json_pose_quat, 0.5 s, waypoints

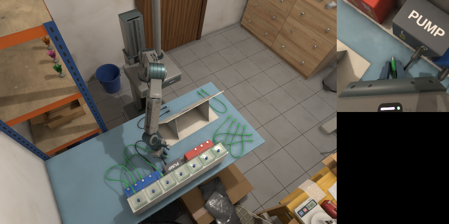R 618 -200 15, 28 26 -92, 66 -75 0, 17. Base. Camera 1020 -444 1266, -45 29 -84, 52 85 2
{"arm": {"position": [0.618, -0.200, 0.015], "rotation": [0.070, -0.917, -0.348, -0.182], "gripper": 0.017}, "base": [0.000, 0.000, 0.000]}

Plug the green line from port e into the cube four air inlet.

{"arm": {"position": [0.618, -0.201, 0.013], "rotation": [0.070, -0.918, -0.345, -0.183], "gripper": 0.000}}
